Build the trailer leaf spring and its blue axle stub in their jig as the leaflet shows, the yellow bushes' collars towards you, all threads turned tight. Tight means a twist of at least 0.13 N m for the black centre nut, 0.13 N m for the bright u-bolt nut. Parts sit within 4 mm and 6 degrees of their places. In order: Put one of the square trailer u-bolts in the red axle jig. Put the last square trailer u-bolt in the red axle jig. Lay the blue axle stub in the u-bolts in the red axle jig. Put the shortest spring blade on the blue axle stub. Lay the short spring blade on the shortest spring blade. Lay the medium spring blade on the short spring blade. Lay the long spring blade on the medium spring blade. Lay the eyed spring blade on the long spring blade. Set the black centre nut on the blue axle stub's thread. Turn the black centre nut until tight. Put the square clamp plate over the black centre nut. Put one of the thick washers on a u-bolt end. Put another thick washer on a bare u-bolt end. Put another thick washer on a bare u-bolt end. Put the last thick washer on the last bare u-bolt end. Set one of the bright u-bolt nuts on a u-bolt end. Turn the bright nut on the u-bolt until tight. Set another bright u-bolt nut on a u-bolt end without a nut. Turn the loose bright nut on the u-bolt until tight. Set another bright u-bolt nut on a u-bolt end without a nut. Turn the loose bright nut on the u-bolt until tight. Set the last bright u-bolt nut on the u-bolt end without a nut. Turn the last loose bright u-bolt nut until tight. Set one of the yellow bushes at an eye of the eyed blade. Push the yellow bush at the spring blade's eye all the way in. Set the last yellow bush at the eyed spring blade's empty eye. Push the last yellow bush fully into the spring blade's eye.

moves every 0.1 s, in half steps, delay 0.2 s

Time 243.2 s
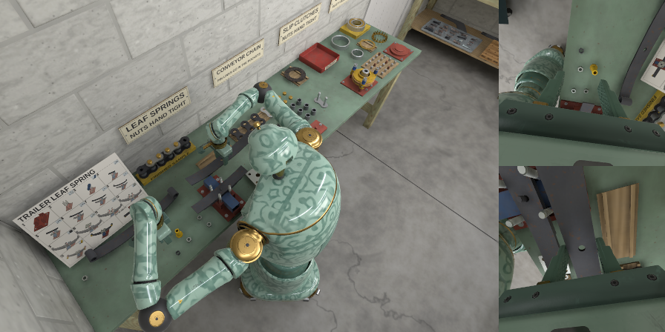C558 R470782423500600499431501572045e508732481 L425761334500600500430500572055e438730266

R499504406e442504441
R499510435e460508455
R500512461e478506474
R501506484
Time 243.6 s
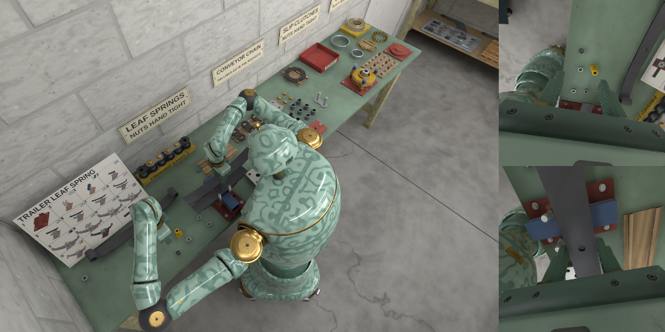C558 R469784402500600499430501572045e496732468 L425761334500600500430500572055e438730266

hold
hold
hold
hold
hold
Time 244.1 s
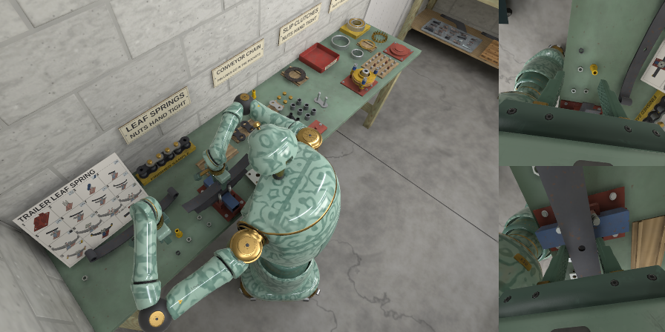C558 R469786399500600499430501572045e495733467 L425761334500600500430500572055e438730266

R504494499
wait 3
R500498500
R500502500
R502504500
